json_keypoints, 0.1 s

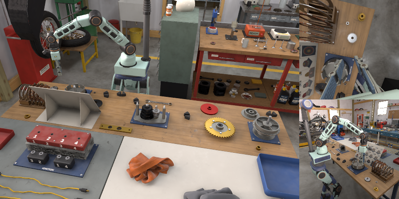R 288 -498 184, -1 1 -100, -90 -44 0, 41. Base. Camera 1821 464 1111, -81 -12 -58, -17 99 3
{"arm": {"points": [288.6, -499.0, 303.7, 315.2, -484.6, 183.6, 260.1, -511.6, 183.9]}, "base": [0.0, 0.0, 0.000]}

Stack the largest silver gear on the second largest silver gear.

{"arm": {"points": [288.5, -498.2, 304.1, 315.2, -483.9, 184.0, 260.0, -510.9, 184.2]}, "base": [-0.9, -26.7, 0.000]}
